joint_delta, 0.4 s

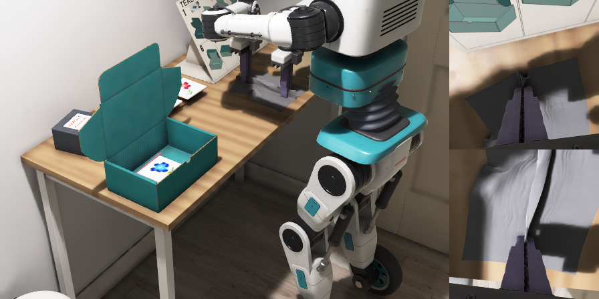R joints 71 19 -99 112 -113 83 -94, 323 -28 14, 0 0 -100, 16 -99 0, 2. L joints 76 7 -97 71 -101 78 -105, 483 -5 14, 0 0 -100, 15 -99 0, 2. Torso joints 373. Base. Camera -884 1458 1106, 58 -58 -57, -71 -71 0

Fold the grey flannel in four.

R526506523529533526512498 L527509512528513527518498
